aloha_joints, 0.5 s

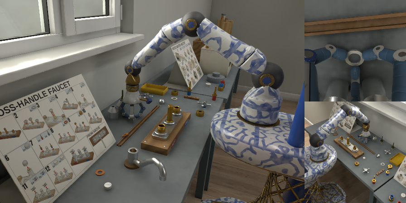R joints 1 55 3 81 -4 44 -51, 608 8 1, 0 0 -100, 58 82 0, 30, tips 0 -24 132, 19 11 131, -19 11 131. Torso joints 477. Base. Camera 127 1008 556, 33 -86 -38, -93 -37 5
[0.021, 0.958, 0.056, 1.421, -0.071, 0.760, -0.892, 0.21, 0.000, -0.024, 0.132, 0.019, 0.011, 0.131, -0.019, 0.011, 0.131, 0.477, 0.000, 0.000, 0.000]

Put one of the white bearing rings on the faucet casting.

[0.011, 0.707, 0.069, 1.702, -0.072, 0.726, -0.878, 0.11, 0.000, -0.019, 0.130, 0.012, 0.007, 0.128, -0.013, 0.007, 0.128, 0.477, 0.000, 0.000, 0.000]
